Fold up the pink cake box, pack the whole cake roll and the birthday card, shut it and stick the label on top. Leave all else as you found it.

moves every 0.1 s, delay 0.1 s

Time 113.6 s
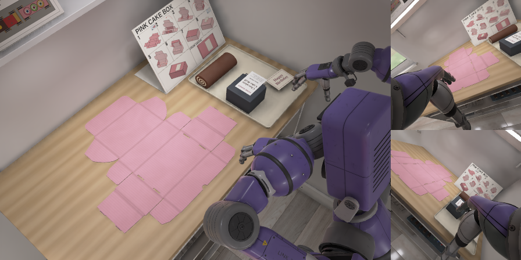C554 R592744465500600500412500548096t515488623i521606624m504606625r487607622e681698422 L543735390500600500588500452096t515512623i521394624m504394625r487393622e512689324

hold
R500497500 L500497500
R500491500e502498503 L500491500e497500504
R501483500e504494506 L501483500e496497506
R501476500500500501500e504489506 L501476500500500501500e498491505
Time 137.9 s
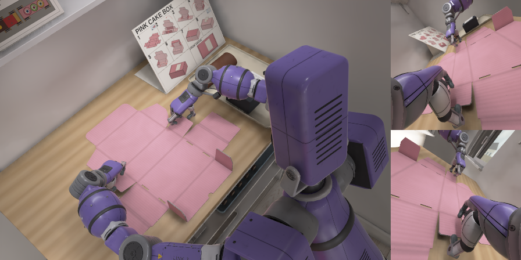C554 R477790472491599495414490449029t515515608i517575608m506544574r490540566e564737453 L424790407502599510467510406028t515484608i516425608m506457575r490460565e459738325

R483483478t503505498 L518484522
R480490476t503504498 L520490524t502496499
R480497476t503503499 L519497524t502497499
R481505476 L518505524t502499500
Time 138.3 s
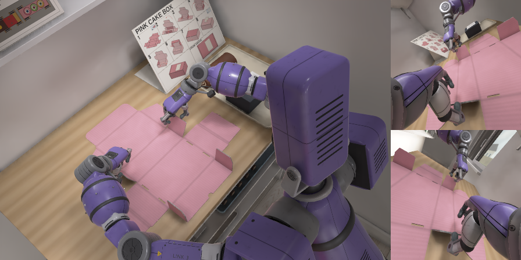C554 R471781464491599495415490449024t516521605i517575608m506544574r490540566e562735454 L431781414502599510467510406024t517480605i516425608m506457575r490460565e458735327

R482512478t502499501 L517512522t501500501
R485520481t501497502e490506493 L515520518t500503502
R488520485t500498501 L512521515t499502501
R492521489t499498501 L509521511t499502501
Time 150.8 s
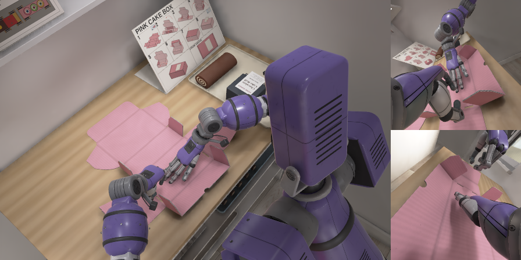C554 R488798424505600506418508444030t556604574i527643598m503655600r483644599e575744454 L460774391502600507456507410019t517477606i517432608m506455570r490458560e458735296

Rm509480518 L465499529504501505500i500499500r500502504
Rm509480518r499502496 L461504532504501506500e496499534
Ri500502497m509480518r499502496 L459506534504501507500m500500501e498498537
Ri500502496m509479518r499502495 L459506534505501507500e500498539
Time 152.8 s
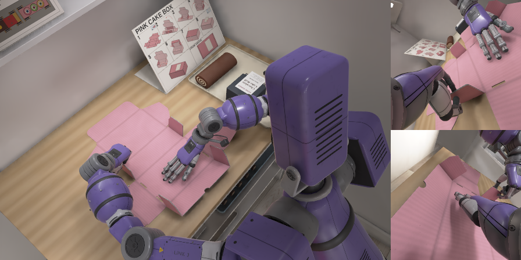C554 R488798424505600505417507444030t556604574i527644597m505653602r482645597e575744454 L426785420485597520452510413001t518467606i519444608m506457573r490460566e460737330

Rm506478519 Lt500497500
Lt500497500
Lt500501500i500501500
Lt500496497i501506497m500499500r500500499
Lt501490494i502511493m500500497r500500497
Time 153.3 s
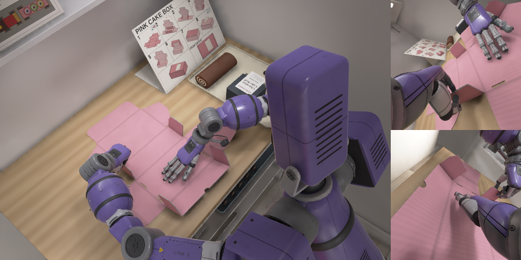C554 R488798424505600505418507444030t556604574i527644597m505654602r482645597e575744454 L426785420485597519452510413000t518464607i519447608m506457573r490460566e460737330

Lt502486491i503514490
Lt502487493i503513491m500500497r500500497
Lt502486493i502514491m500500497r500500497
Lm500500497
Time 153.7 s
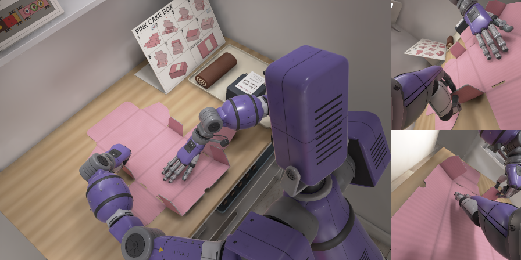C554 R488798424505600505418507444030t556604574i527644597m505654602r482645597e575744454 L427785420485597519452510413000t517463605i520448608m506457570r490460563e460738330

Rm505477519 Lm500500497r500499497
L501500498500500501500i503514490m500500497r500499497
L504498496500501501500
L507495493501502502500t503487492m500500497r500499497
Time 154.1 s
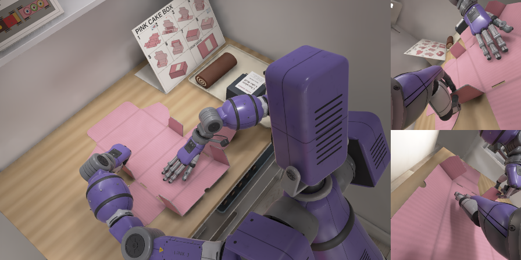C554 R488798424505600505418507444030t556604574i527644597m505653602r482645597e575744454 L427785419484597520451510413000t517462606i519448608m506456566r490459559e460738330

L511491491503502503500
L513490488503501504500
Rm501478518 L515490487503501504500m500498499r500499499e496500469
Rm501478517 L517493487504501503500
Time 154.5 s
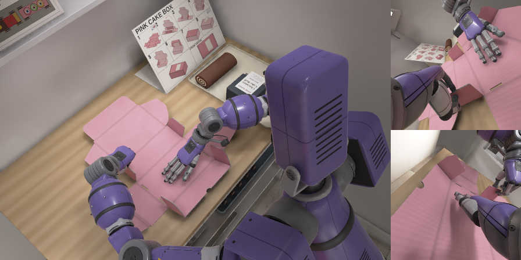C554 R488798423505600505418507443030t556604574i527644597m509653603r482645597e576744454 L431782416481595523449510415000t517463606i519449608m506456563r490458556e459739321

Rm499479517 L519494486504500503500t503485491i504515489
Rm497479517 L519498486504500503500
Rm495479517 L519502486503500504500
Rm494480517 L520507485503500503500
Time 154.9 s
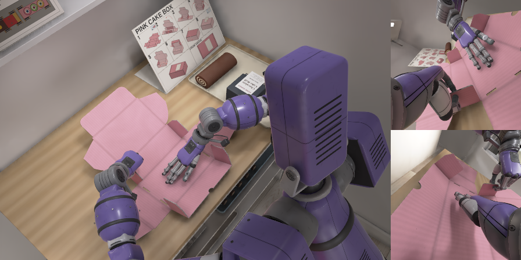C554 R488798423505600505419506442029t556604574i527644597m513652603r482645597e576744454 L437779410475592529448512416000t516462606i519449608m506455562r490457556e458740309

Rm493480517 L520511485503500503500
R504510503m492480517 L518515486503501503500
R504508504m492480517 L516518488502501503500
R504501507m492481517 L511518491501500502500
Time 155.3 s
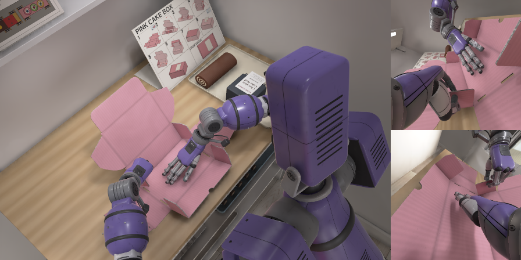C554 R488798423505600505419507442029t556604574i527644597m511652603r482645597e575744454 L445780405469589534447514416000t516462605i519449609m506455563r490457556e460742298

R504491510m492481517 L506515495500500501500
R503481513m491481516 L502512498
R502475513501501495500m493487510 Lt505486494
R503473511496500497500m496500500
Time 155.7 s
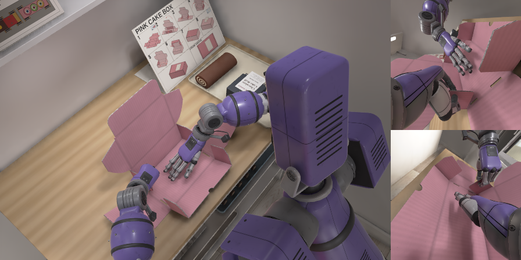C554 R490793426508599507419511442022t556604574i527644597m503638616r482645597e575741455 L448783402467587536447515417000t516462605i519448609m506454562r490457556e462743294

R504474512491499499500m503515488
R506479514485498501500m505518485
R507483515481498502500m505514487
R507489514478498503500m502507493
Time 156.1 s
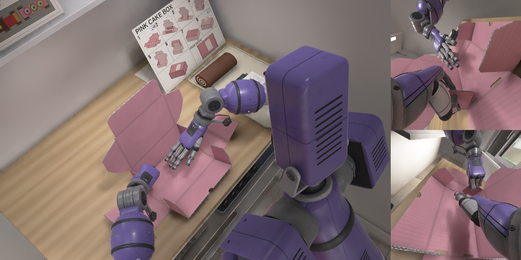C554 R492782430509599495420504440026t556604574i527644597m502647609r482645597e578738457 L448783402467587536447515417000t516462605i519448609m506454562r490457556e462743294

R505494513478498502500
R503500512479498501500
R502504511479498501500m500501498
R502507510478497501500m500502498
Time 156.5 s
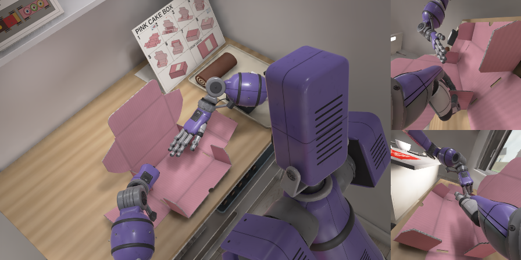C554 R494779434506593465422482440030t556604574i527644597m504654602r482645597e580741456 L448783402467587536447515417000t516462605i519448609m506454562r490457556e462743294

R501507510479497501500m500501499
R501506508483498501500m500499501
R500504505488499500500m500499501
R500503503494499500500m500499501
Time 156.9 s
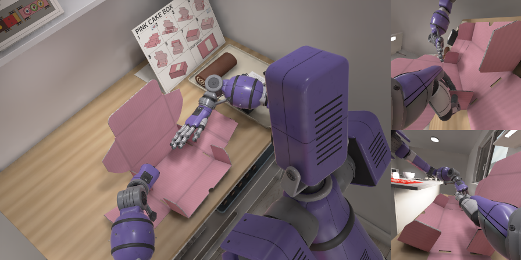C554 R495780437505579439425463445030t556604574i527644597m504655601r482645597e575746453 L448783402467587536447515417000t516462605i519448609m506454562r490457556e462743294

hold
Lt505487495i504516488
hold
hold
hold
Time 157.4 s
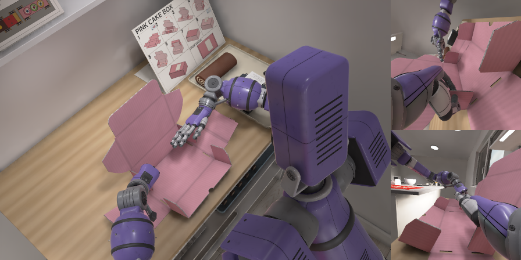C554 R496781437506576435426460446030t556604574i527644597m504654602r482645597e573747452 L448783402467587536447515417000t516462605i519449609m506454562r490457556e462743294

R499501501
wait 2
R495506501
R493510502500499500500
R492513502500498500500
R493515502500498500500 Lt504490497i503512491
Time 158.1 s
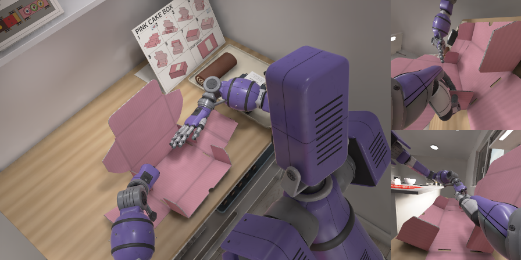C554 R494783438506576435426459446030t556604574i527644597m504654602r482645597e570747451 L448783402467587536447515417000t516462605i519449609m506454562r490457556e462743294

R496514500500498499500 Lt501497499i501505497
R500512500500498499500 L499510499t500501500i500499500
R505512499500497499500 Lt500501500
R508513497500495499500 L499508499t500502500i500497501
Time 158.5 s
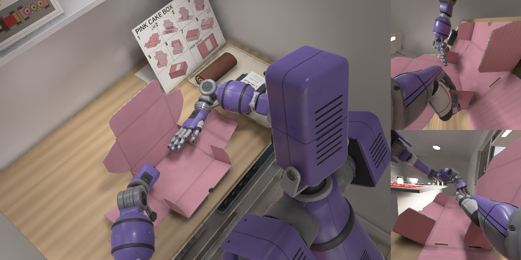C554 R493787438507576435428459444030t556604574i527644597m504654602r482645597e565748449 L449783402467587536447514417000t517463605i519449608m506454561r490457556e462743294

R510513497499494498500 L499507499t500503501i500497500
R511512497498493497500 L501505499t500506500i499493500m500500502r500501502
R511513497498492496500 L501504499t500511501i498487499m500502507r500501505
R510513498498492496500 L501502500t500511501i498485499m500502510r500501505
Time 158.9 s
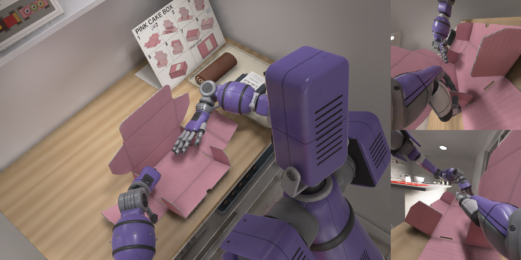C554 R496789438511578438434459437030t556604574i527644597m504654602r482645597e565748449 L449785401467588536447514417002t516467606i519444609m506454562r490458556e462743293

R507511498497495496500 L501497499t500509501m500500506r500501506
R505510499496497495500 L502491497t500503500m500500507r500501505
L505480495t501499500i500499500r500501504
R503510498497499495500 L508471494t500502500i499497500
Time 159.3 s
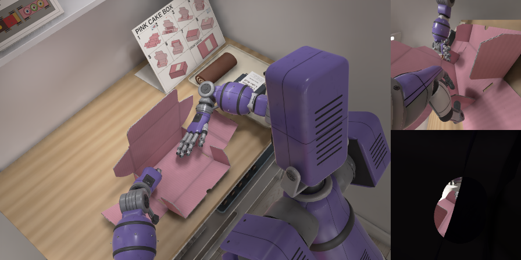C554 R499790437515578439439459432030t556604574i527644597m504654602r482645597e563747448 L450784400467588535447514417020t516478607i517430608m506456571r490459563e462743292

L511468494500498498500t499504500i499495500r500500501
L515470495499496496500t499504500e496486494
L524479498497491492500
L534488502496487488500
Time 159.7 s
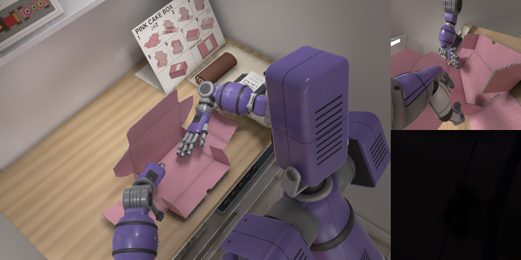C554 R499790437515578439440459432030t556604574i527644597m504654602r482645597e563747448 L455771397468588534449515415025t516480607i516425608m506456575r490460565e461738288

L539494505496484486500
L541495505495483485500
L540495505495482484500
L540496505495482484500
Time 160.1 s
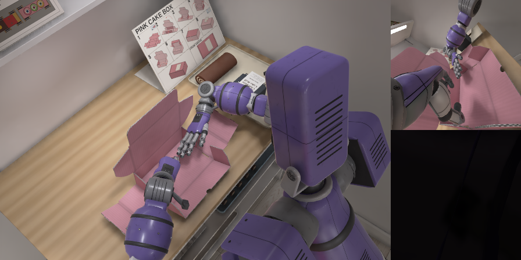C554 R499790437515578439440459432030t556604574i527644597m504654602r482645597e563747448 L471768397479595523472517406025t516481607i516425608m506456575r490460565e461740293

L540498505496482485500
L541502506496482487500
L541512508497483491500
L541522511499484495500
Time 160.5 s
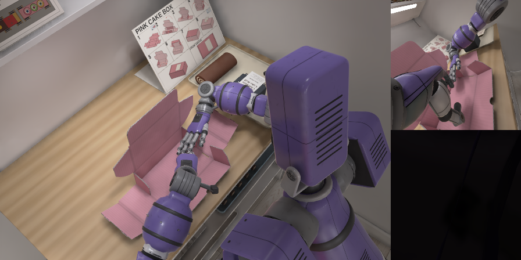C554 R499790437515578439440459432030t556604574i527644597m504654602r482645597e563747448 L489767398495599513501514401025t516481607i516425608m506456575r490460565e462747303

L541529512500484498500
L539531512500484500500
L530531510500488500500
L518530508500492500500e519518508
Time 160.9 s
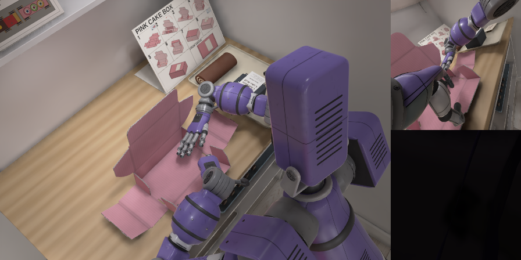C554 R499790437515578439440459432030t556604574i527644597m504654602r482645597e563747448 L507778403497599512524512404025t516481607i516425608m506456575r490460565e472761317

L507525504
L501519502
L498510501
L498504501
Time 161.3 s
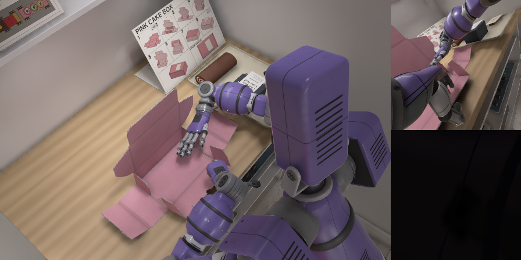C554 R499790437515578439440459432030t556604574i527644597m504654602r482645597e562747448 L512788404496599511531512406025t516481607i516425608m506456575r490460565e478767318

L499501501
hold
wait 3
L499500502
hold
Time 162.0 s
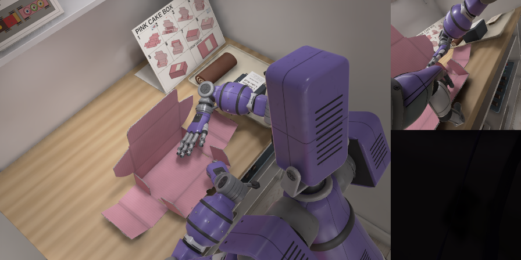C554 R499790437515578439440459432030t556604574i527644597m504654602r482645597e562747448 L512789405496599512531512406025t516481607i516425608m506456575r490460565e478767318

hold
hold
L497505500
L496511501500501500500
L494516501
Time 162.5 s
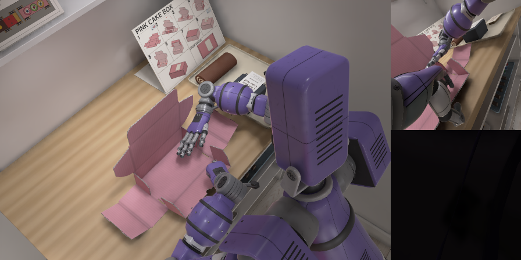C554 R499790437515578439440459432030t556604574i527644597m504654602r482645597e562747448 L511790405496599512531512406025t516481607i516425608m506456575r490460565e478767318

L492518502500502500500
L489515505
L488510507500501500500
L488500508501500501500
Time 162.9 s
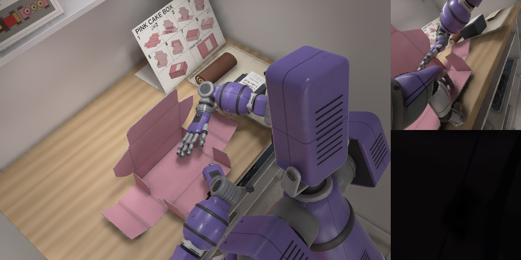C554 R499790437515578439439459432030t556604574i527644597m504654602r482645597e562747448 L508796406496599512529513405025t516481607i516425607m506456575r490460565e478767314

L490491508502500502500i500502501
L492484507502500504500t500496499i500502500m500500499
L494479505503500505500t501491498i502508498m500500497r500500498e493493507
L494478505504500505500t501485496i502513495r500500497
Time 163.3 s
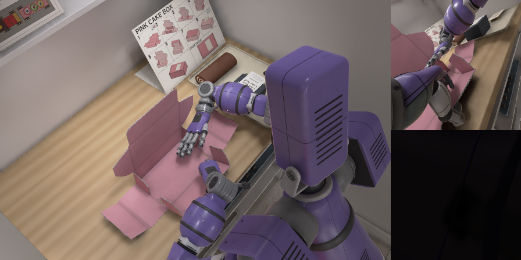C554 R499790437515578439440459432030t556604574i527644597m504654602r482645597e562747448 L504791409492599515528516405024t516480607i517427607m506456574r490460565e477766315

L491480506504500505500i502511496m500500497
L489481508504500505500i501506498m500500497r500500497
L486483510504500505500t500497499i500500501m500500497r500500497
R502509497498500496500 L484487512504500505500t500497499m500500497
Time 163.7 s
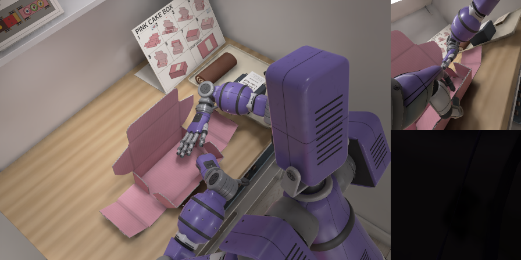C554 R499790438515578439439459432030t556604574i527644597m504654602r482645597e562747448 L501783411485597521526524407007t517470605i519439603m507456570r490459562e474763317

R502510498499500497500 L482492512504500505500t501495498i500501500m500500497r500499497
R501512499500500501500 L485496511504500504500t501490496i501509498m500500497
R500514499502499504500e501502500 L488498509503500503500t501487494i501511497m500500497r500499497
R499515500503499506500 L493500506501500502500t501488496i501508499m500500497
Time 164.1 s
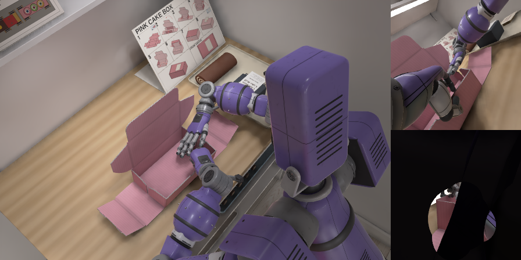C554 R498791438511580441441457431030t556604574i527644597m504654602r482645597e563748448 L494780416479594526525531408002t518467604i519443603m507456566r490459558e472761318

R499515500503500506500 Lt499503502i499493505m500500506r500501506
R499514499502500505500 Lt498504503i498491505r500501506
R500513499501500503500 Lt498505502i498491504m500500506r500501506
Rt499500500 Lt498503502i499497501m500500505r500500504
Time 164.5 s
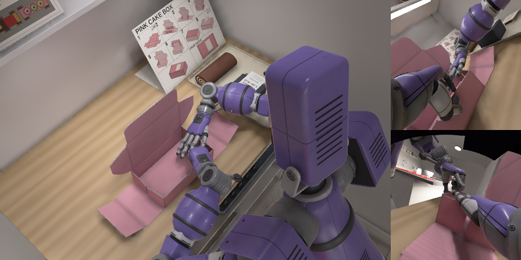C554 R496793439500585447448455428030t556604574i527644597m504654602r482645597e566748449 L493780417477594527524532408006t518468606i518438608m507456571r490459563e472761318

R502511499499500498500t499500501 Lt499501500i500501499m500500502
Rt501499501 Lt500499500m500500502
hold
Rt499500502 Lt501499499
hold
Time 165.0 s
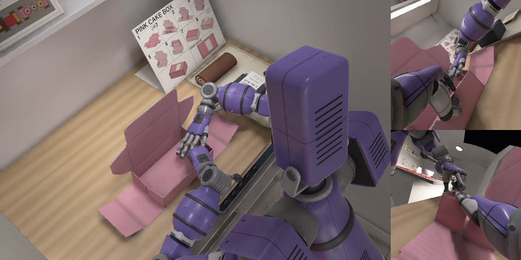C554 R496793439499585448448455427030t556604573i527644597m504654602r482645597e567748449 L493780417477594527524532408008t517469607i518437608m507457574r490460566e472761318

hold
hold
Rt499499502
hold
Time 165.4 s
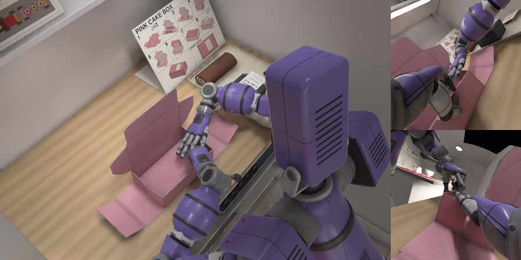C554 R496793439499585448448455427029t556604574i527644597m504654602r482645597e567748449 L493780417477594527524532408007t518469606i518437608m507457574r490459566e472761318

Rt499499502 L499497500
L498491499
L496484497500501500500e491490501
L493478495499502499500e487485499
R502510499 L487478488497506497500e483478487
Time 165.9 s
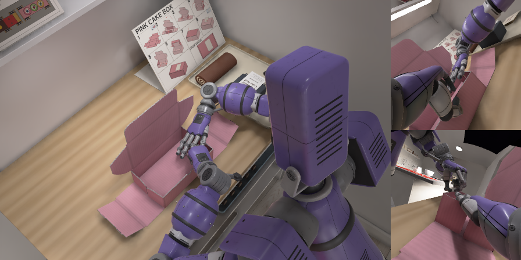C554 R496793439499585448448455427029t555604574i527644597m504654602r482645597e567748449 L493776416477594527524532408007t518469606i518437608m507457574r490459566e471759318

R502510500 L480482481494512495500
R501509500 L474485475493517494500
R500509501 L471487471492519493500
R499509501 L469488471492519492500
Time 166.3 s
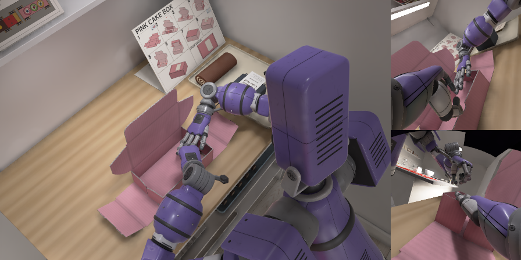C554 R496793439499585448448455427030t555604575i527644597m504654602r482645597e566748449 L486768408486596523510524404007t518469606i518437608m507457574r490459566e462748308

R499509501499500499500t500499501 L467488471493518492500
R500509501499500499500 L463488470497516494500
R501509500499500499500 L459490469501514496500
R501509499t499500501 L458491469503512497500
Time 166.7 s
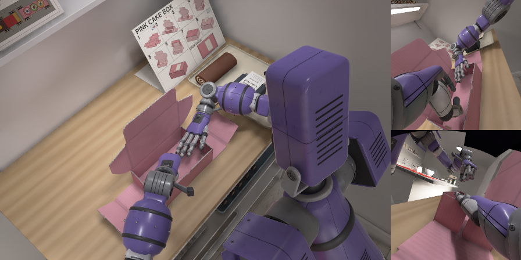C554 R495793440497586449449454427030t555604575i527644597m504654602r482645597e566748449 L473763395500599516487516402007t518469606i518437608m507457574r490459566e458733292

Rt500500501 L457492469503511498500
L457493469504511499500
L456493469504512499500
Rt500499501 L462494473504510499500
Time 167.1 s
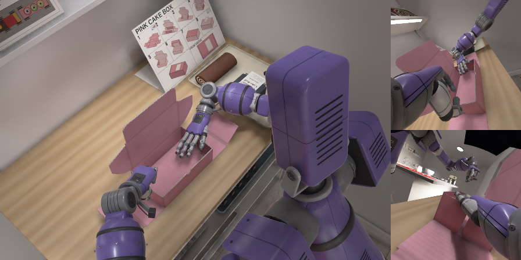C554 R495794440497586449450454427030t556604574i527644597m504654602r482645597e566748449 L456759382506598520472521407007t518469606i518437608m507457574r490459566e461728280

L473495481503508499500
L483498488501505499500
Rt500499501 L493500496
Rt499500501
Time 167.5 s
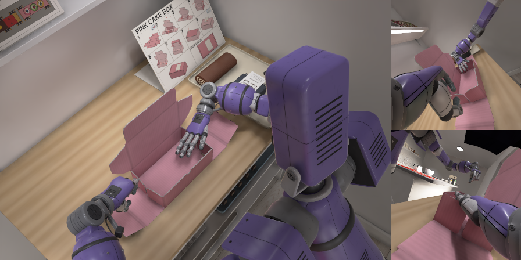C554 R495794440496586449450454427030t555604574i527644597m504654602r482645597e566748449 L444757373510596524461526412007t518469606i518437608m507457574r490459566e462728278

hold
L499501501
Rt500499501
Rt501499501
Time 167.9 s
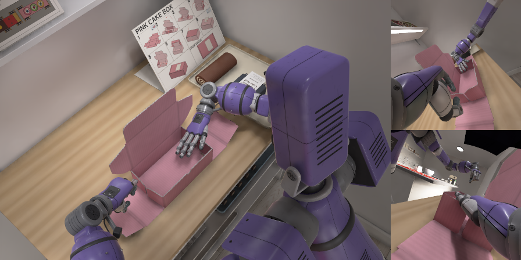C554 R495794440497586449450454427029t555604574i527644597m504654602r482645597e566748449 L443756373510597524461526412007t518469606i518437608m507457574r490459566e461728279

Rt500499501 Li500500501
Rt501499501 Lt500503504i499495507m499500505
Rt500499501 Lt500516515i500482516m499496523
Lt501531518i502468516m497468545
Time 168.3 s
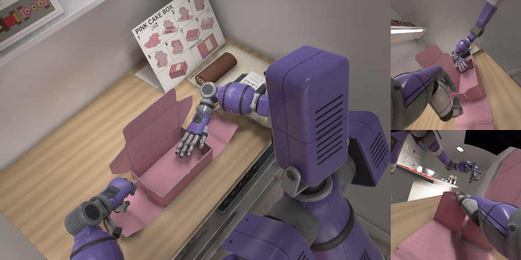C554 R495794440497586449450454427030t555604574i527644597m504654602r482645597e566748449 L443756373510597524461526412008t518469607i517436610m506457575r490459566e461728279

Lt498536512i504466508m499447544
Lt499526504i505479502m500450527
Lt497514499i505492499m503466507
Rt499500502 Lt498506498i503496499m502483500
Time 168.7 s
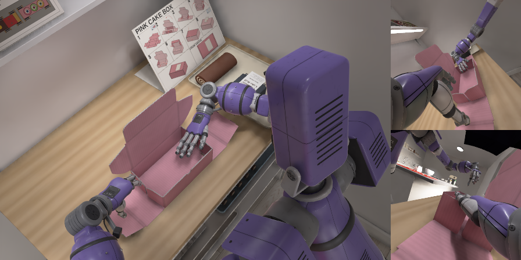C554 R495793440497586449450454427030t554604574i527644597m504654602r482645597e566748449 L443757373510597524461526412087t517506624i520399625m504411625r490459566e461728279

Lt499503499
Rt498500501
Rt496500501 Lt500501500
Rt497500501
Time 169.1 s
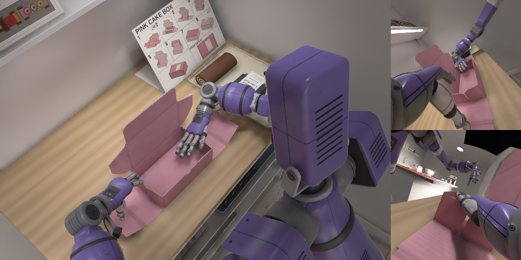C554 R495794440496586449450454427029t553605575i527644597m504654602r482645597e566748449 L443756373510597524461526412096t515513623i523395624m506394625r490459566e461728279

Rt496501501
L499501501t500496501i500508501m500504500
L497503500501500500500t500491501i500514501m500510500
R501508500t500500501 L495505499t500489501i500515501m500512500
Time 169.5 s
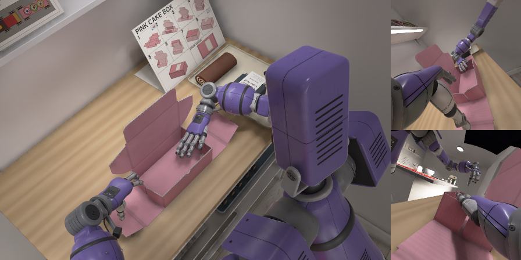C554 R495794440496586449450454427028t550606575i527644597m504654602r482645597e566748449 L443757373510597524461526412096t515510624i523399625m506396625r490459566e461728279

Rt501499500 L493508497502501501500t500487500i500513500m500512500
R500508501t502499500 L492509496503502501500t500488500i500512500m500512500
R499508501499500497500 L491510496503501501500t500487500i500512500m500512500
R499508501499500498500t502498501 L491510496503501501500t500486500i500512500m500512500
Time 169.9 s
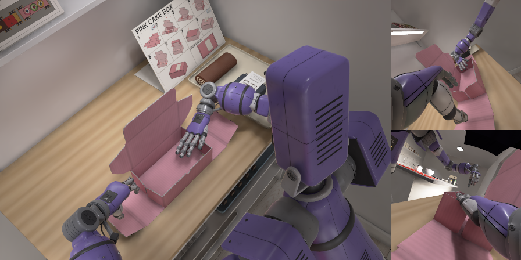C554 R494794440496586449450454426028t551605574i527644597m504654602r482645597e566748449 L441760371509596527459529413065t515495624i523417625m506412625r490459566e462729278

R500508500499500498500t501499501 L491510496503501501500t500488500i500512500m500512500
R500508500499500498500 L492510496503501501500t500490500i500510500m500512500
L492509496503501501500t500491500i500505500m500511500e501500498
Rt499500501 L492509496503502501500t500492500i500503500m500505500
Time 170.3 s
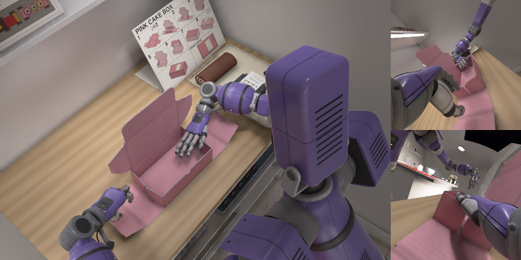C554 R494794440495587450451455426029t553604574i527644597m504654602r482645597e566748449 L437763369508594532458532415037t515481624i523431625m506427625r490459566e463730277

Rt498500501 L491509496503502501500t500497500m500504500
L491510496502501501500t500497500
L491510496503501501500t500497499i500503499m500503499
L492510496503501501500t499500500i501500500m500501500
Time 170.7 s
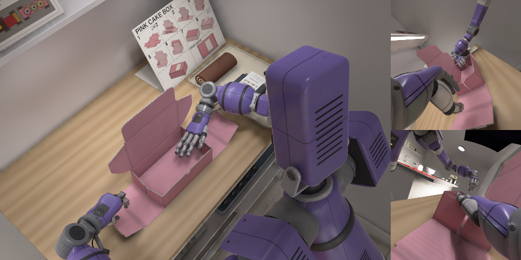C554 R494794440495587450451455426029t552605574i527644597m504654602r482645597e566748449 L434767367507593536455535418027t515475624i523433625m506432625r490459566e463731277

L492510496503501501500t500499500i500499500
L491509496503501501500
Rt499500500 L491510496503501501500
L492509496502501501500
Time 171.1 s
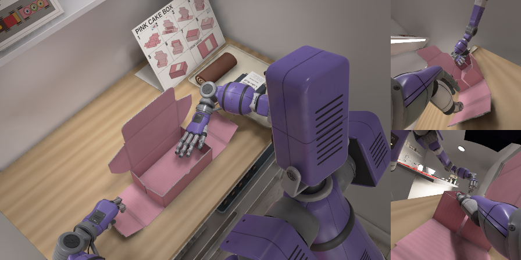C554 R494794440495587450451455426029t552605574i527644597m504654602r482645597e566748449 L430771365507591540453538420026t515474624i523432625m506433625r490459566e464734277

L492510496502502501500
Rt500500501 L492510496503502500500
L492510496503501500500
L491510496503501501500
